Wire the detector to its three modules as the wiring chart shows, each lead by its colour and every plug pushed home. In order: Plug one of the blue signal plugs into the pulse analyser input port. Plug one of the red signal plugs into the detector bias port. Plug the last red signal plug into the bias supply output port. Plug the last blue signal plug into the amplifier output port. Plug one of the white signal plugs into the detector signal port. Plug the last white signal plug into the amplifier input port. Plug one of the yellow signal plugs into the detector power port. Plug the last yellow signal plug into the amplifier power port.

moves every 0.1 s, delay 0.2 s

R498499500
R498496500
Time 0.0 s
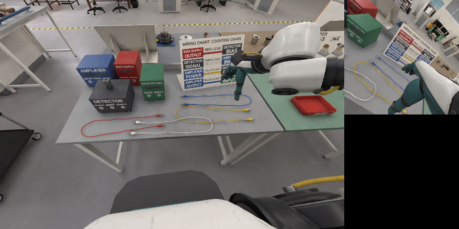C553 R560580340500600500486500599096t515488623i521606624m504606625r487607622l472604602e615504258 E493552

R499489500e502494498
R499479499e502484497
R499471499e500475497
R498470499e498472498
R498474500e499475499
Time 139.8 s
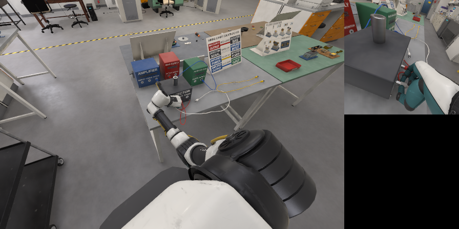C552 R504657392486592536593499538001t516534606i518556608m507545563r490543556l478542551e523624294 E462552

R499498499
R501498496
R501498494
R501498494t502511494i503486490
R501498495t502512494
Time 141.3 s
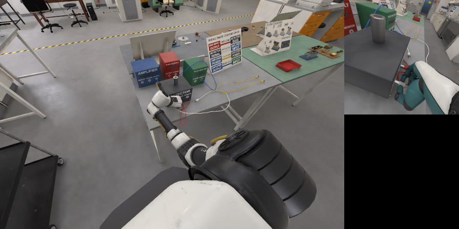C552 R505657391486592536592499538004t519532607i518558609m507545563r490543556l478542551e524625293 E462552

R507486496500499500500t498494499i499510499m500498507r500498506l500499503
R516477495500497501500m500500506r500499504l501498506
R531473500501493502500m499500505r500500503
R544475508502490503500t500501500r500500502l500500503
R552477515503487503500i500499500m500500502r500500502l500500502
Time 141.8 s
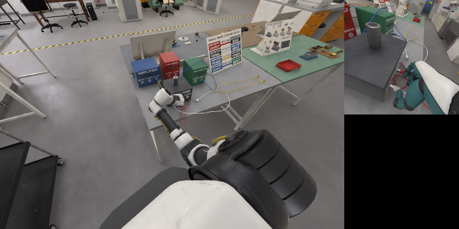C552 R509651390484592535591500540020t517522606i517572607m507543571r490540562l478540556e528625292 E462552

R551479518502485503500r500500502
R548481519502484503500r500500502
R545482518502484504500r500500502
R540484517502483504500
R534485517502482504500
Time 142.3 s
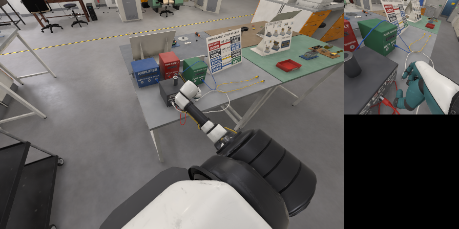C552 R532642398471590533579503561019t517523606i517571607m506543574r490540565l478539559e562619298 E462552

R526487516502482504500
R519489514501482503500
R510491512501481503500
R503492510501480503500
R497493507501481503500
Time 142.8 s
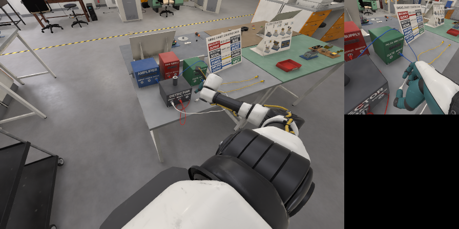C552 R545636406456587524557505582019t517523606i517571607m506543574r490540566l478539559e594588305 E462552

R493494505501481503500
R490495503501482502500
R490495501500484502500
R490495499500485501500
R491494498500485501500
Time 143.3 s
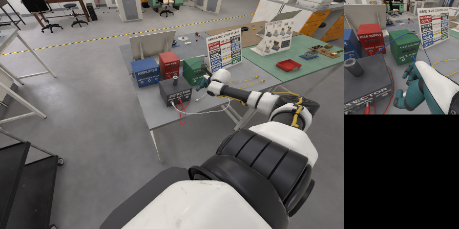C552 R542634409447584509527506596019t517523606i517571607m506543574r490540566l478539559e598576308 E462552

R492494497500485500500
R494493496500485500500
R497492495500485500500
R501491495500485500500
R506490494500485500500
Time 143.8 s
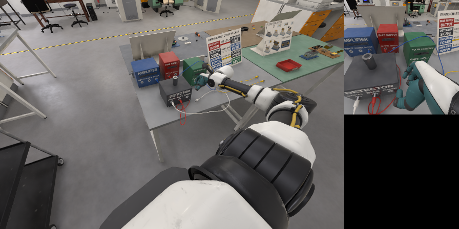C552 R539632408445583495502507600019t517523606i517571607m506543574r490540566l478539559e596575311 E462552

R509489493500485500500
R513489491500486500500
R517489490501486500500
R522489488501486499500
R525491487501485499500
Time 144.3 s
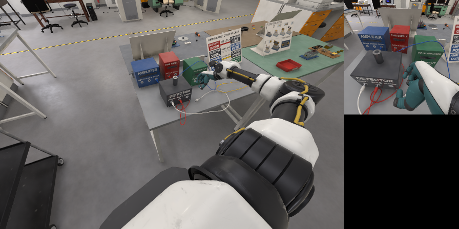C552 R543628405448583482477507597019t517523606i517571607m506543574r490540566l478539559e596567314 E462552

R528494484501486498500
R531498481501486498500
R529502480502488498500
R524505481502490499500
R514503486
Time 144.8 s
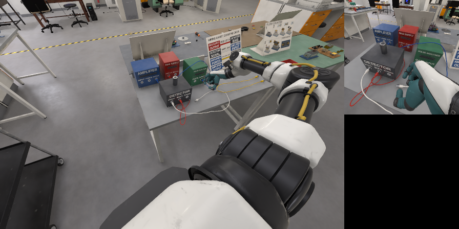C552 R558626398455585472456506589019t517523606i517571607m506543574r490540566l478539559e596556316 E462552

hold
hold
hold
hold
hold
B505500500
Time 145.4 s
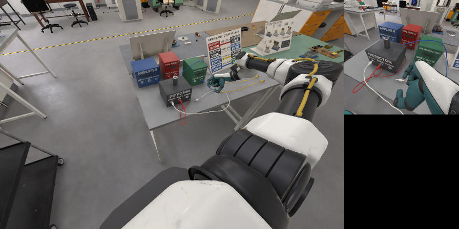C552 R563628395458586471450505586019t517523606i517571607m506543574r490540566l478539559e596552316 E462552

B514500500
B524501499
B532502499
B539502500
B545502500
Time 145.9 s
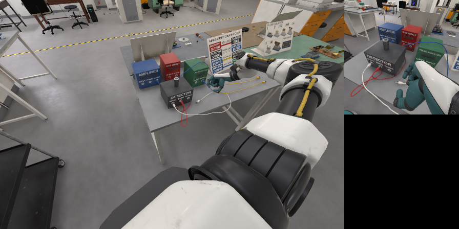C552 R562628395457586471450504586019t517523606i517571607m506543574r490540566l478539559e595552317 E462552

B547502499
B549502499
B547502500
B543502500
B537501499
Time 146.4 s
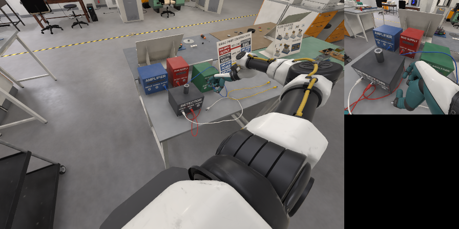C552 R563628395458586471450505586019t517523606i517571607m506543574r490540566l478539559e598552314 E462552

B530501499
B521501500
B512501500
hold
hold
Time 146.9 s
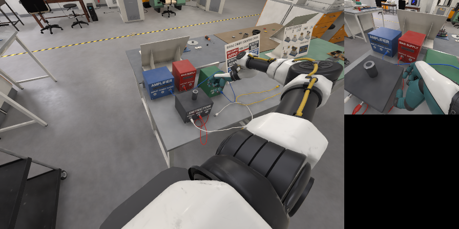C552 R563628395458586471450505586019t517523606i517571607m506543574r490540566l478539559e597552315 E462552

hold
hold
hold
hold
hold
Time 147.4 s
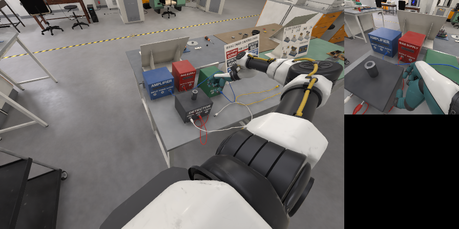C552 R563628395458586471450505586019t517523606i517571607m506543574r490540566l478539559e595552317 E462552

hold
hold
R505503491501498499500
R512510485502496499500
R518520478502494498500
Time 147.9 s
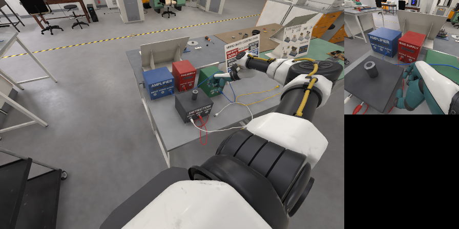C552 R563628395458586471450505586019t517523606i517571607m506543574r490540566l478539559e596552316 E462552

R520528473503494498500
R519536470504494497500
R517539470504495497500
R514540472503496498500
R512541474503496498500
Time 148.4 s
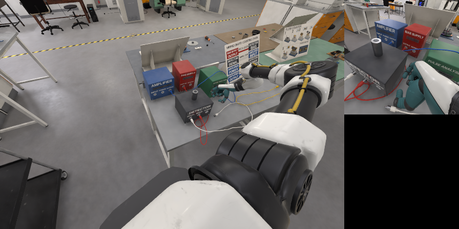C552 R572642385463589472442502581019t517523606i517571607m506543574r490540566l478539559e596553316 E462552

R508536480503496499500
R504529486502496499500
R500516493
hold
hold
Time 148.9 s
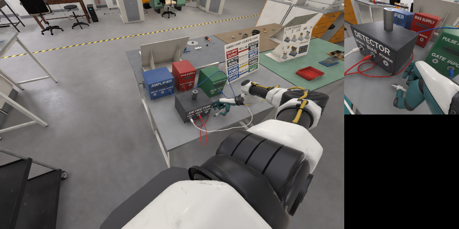C552 R578661376467590473436500577019t517523606i517571607m506543574r490540566l478539559e599570309 E462552

hold
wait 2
R498498498
hold
hold
R498497499
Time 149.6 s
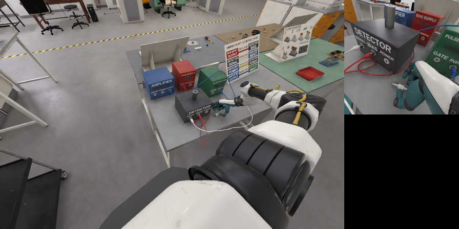C552 R578662376467590473436500577019t517523606i517571607m506543574r490540566l478539559e599572308 E462552

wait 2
R499505499501499499500t500505500i500495500
R498513499501498499500
R498516499500498500500i500495500
R498513499i500495500
R498508498t500501500i500495500
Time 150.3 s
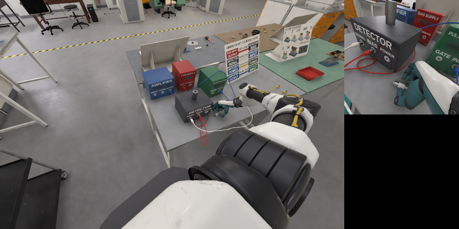C552 R578665376468591473435500576014t517527606i517567607m506543574r490540566l478539559e598576307 E462552

R498504498t501502500i501495500
Rt501503500i501495500
Rt500504500i501495500
Rt499504500i500495500
Rt500504500i500497500
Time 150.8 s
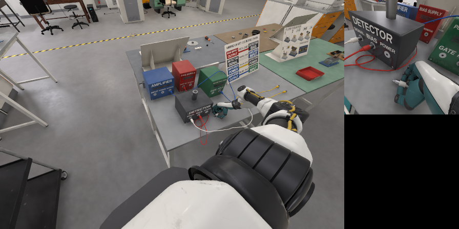C552 R577669376468591473435500576006t518531606i519559608m506543574r490540566l478539559e595583307 E462552

Rt500502499i500497498
Rt500505497i501494496m500500497r500500497l501500498
Rt501506496i502493495
Rt500503498i501496498m500500497r500500497l501500497
Rt500501499i500497498m500500497r500500497
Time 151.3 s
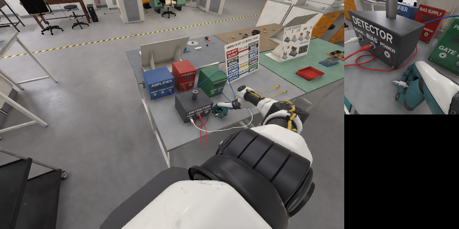C552 R577669376468591473435500576002t518533606i518557608m507543572r490540564l479539558e595583307 E462552

Rm500500497r500500497l500500498
Rm500500497r500500497l500500498
Ri501496498m500500497r500500497l500500498
R499495499t500502499i501495498m500500497r500501498l500501498
R501484503500501499500t500504498i501494497m500500497l500501498
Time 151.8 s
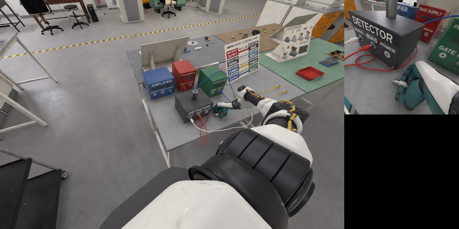C552 R577669376468591473435500576002t518533606i518558607m507544568r490540560l479540555e595583307 E462552

R503469508499503499500m500501498r499501498l500501498
R503455516497505498500t500506498i501492497m500501498
R501448522495507497500r500501499l500501499
R498445528493509496500m500501499l500501499
R497445528492510496500r500502499
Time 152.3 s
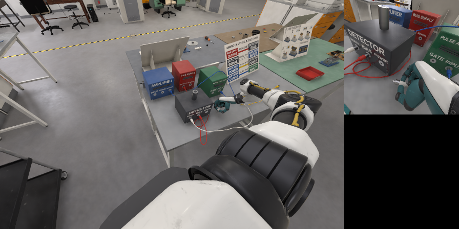C552 R579658381468591472438503579002t518534606i518557608m507544564r490541557l478541552e598574309 E462552

R495447527491512497500
R494447525491514497500
R491454521491516497500
R487461517491516498500
R479470513490516499500
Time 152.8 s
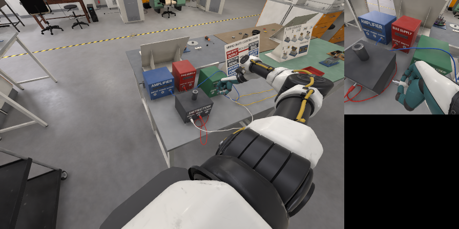C552 R577632395468588465456518588003t518534607i518557608m507545563r490543556l478542551e597561315 E462552

R471478510490516500500t501507496i502491495
R462486509490516500500t501508495i502490494
R453491508491515500500t501510494i502489493
R446495508492514500500t501511494i503488492
R442496507493514500500t501513494i503486492
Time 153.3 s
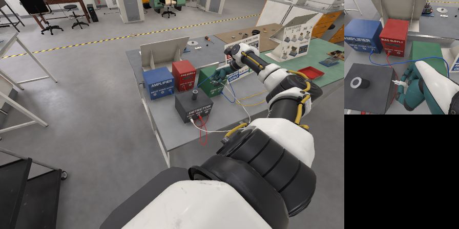C552 R564621402459582461481534592002t518534606i518557608m507545563r490543556l478542551e594565317 E462552

R440496506494513501500t501514493i503485491
R439495505495513501500
R440495503496513500500
R439495501496513500500t502514492
R441494499495513500500
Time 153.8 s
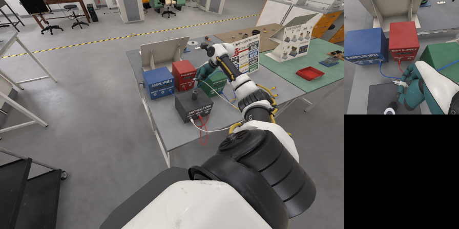C552 R535619405449578462501544590002t517534606i519556608m507545563r490543556l478542551e580583321 E462552

R440494498495514500500
R440495496495516500500t501510495i501489494
R441497493495518501500t501508496i501491495
R445501491495519501500t501506497i502492496
R450505489495520501500t501505497i502493496
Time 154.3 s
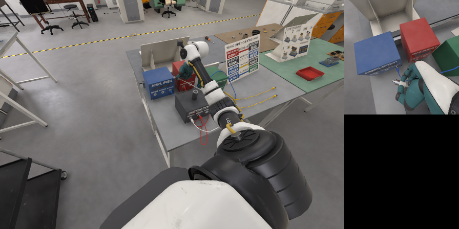C552 R505617404441575470523552582002t518534606i518556608m507545563r490543556l478542551e555596325 E462552

R457511489495520502500
R464517489495520502500
R472525490495520502500
R477531489495520502500
R483537489495520502500
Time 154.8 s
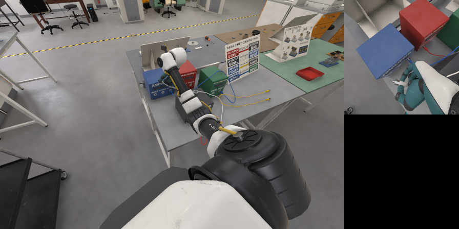C552 R483622400431571485547559565002t518534606i520557608m507545563r490543556l478542551e533605321 E462552

R488541489495520502500
R492546490496521501500
R495550490496520501500t500507497i500491496
R497548494497518501500t500508496i500491495
R499540499498514501500t501507497i501491496
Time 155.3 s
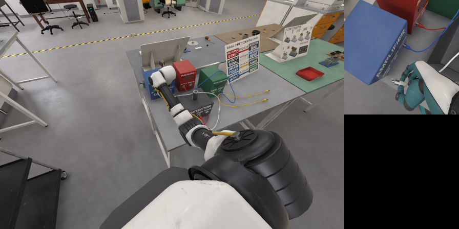C552 R476643397427569505564565540002t518534606i520557608m507545563r490543556l478542551e525613311 E462552

R499523501499508500500t501508496i502490495
R499508500500503500500t501510495i502489494
Rt501507496i502491495
hold
hold
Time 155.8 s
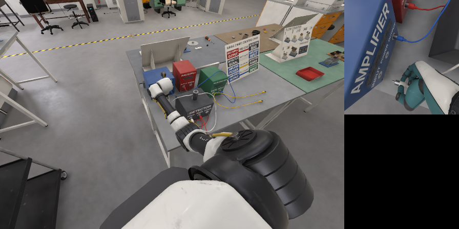C552 R476657397428568514569567527002t517534606i518557609m507545563r490543556l478542551e522616307 E462552

R500498499
hold
hold
hold
hold
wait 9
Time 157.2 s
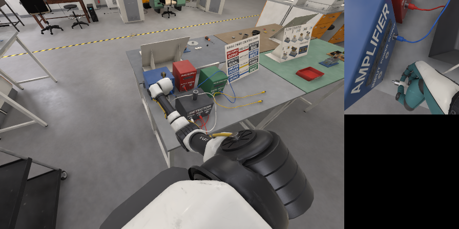C552 R476657397428568514569567528002t517534606i519557609m507545563r490543556l478542551e522616307 E462552

hold
R497498508497503499500t501508496
R493498516494505498500i501490495
R491496518495504498500t501509495i501489494
R493498512t501511494i502488493
R496498508t501510495
R498498505t501508496i502490495
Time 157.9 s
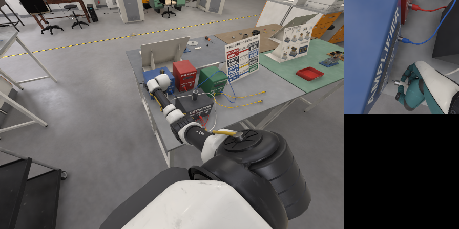C552 R474657402430570514572567520002t517534606i518557609m507545563r490543556l478542551e516610312 E462552

R498497504
R497497504
R497497504
R497498504
Rt501510495i502488493
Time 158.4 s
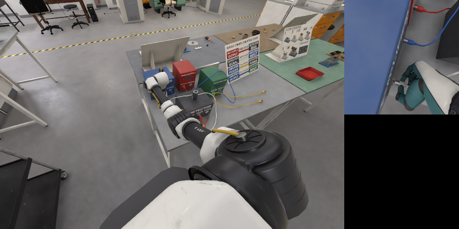C552 R472657406431571514572567520002t517534606i518557609m507545563r490543556l478542551e513605316 E462552

Rt502512494i503487492
Rt502514493i503485491
Rt502515492i503484490
Rt503517491i504482489
R498497501t503518490i504482488
